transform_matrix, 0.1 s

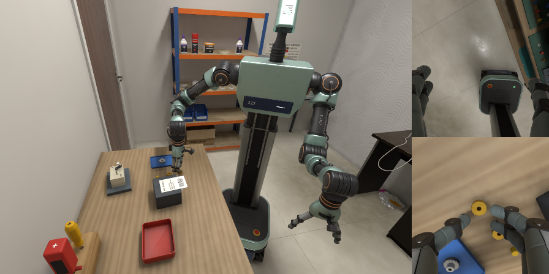R 338 -380 41, 0 0 -100, 100 9 0, 25, tips 0 -22 145, 12 21 147, -12 21 146. L 551 230 84, 0 0 -100, 0 -100 0, 126, tips 0 75 145, 12 -74 147, -12 -74 147. Base. Camera 1087 -51 724, -83 -21 -52, -28 96 5
right matrix: -0.086 0.996 0.000 0.338 0.996 0.086 0.001 -0.380 0.001 0.000 -1.000 0.041; gripper: 0.025; thumb: 0.000 -0.022 0.145; index: 0.012 0.021 0.147; middle: -0.012 0.021 0.146
left matrix: 1.000 -0.001 -0.002 0.551 -0.001 -1.000 0.001 0.230 -0.002 -0.001 -1.000 0.084; gripper: 0.126; thumb: 0.000 0.075 0.145; index: 0.012 -0.074 0.147; middle: -0.012 -0.074 0.147
base: 0.000 0.000 0.000

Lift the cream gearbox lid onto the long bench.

right matrix: 0.024 1.000 -0.002 0.352 1.000 -0.024 0.002 -0.401 0.002 -0.002 -1.000 0.056; gripper: 0.026
left matrix: 1.000 -0.001 -0.002 0.551 -0.001 -1.000 0.000 0.230 -0.002 0.000 -1.000 0.084
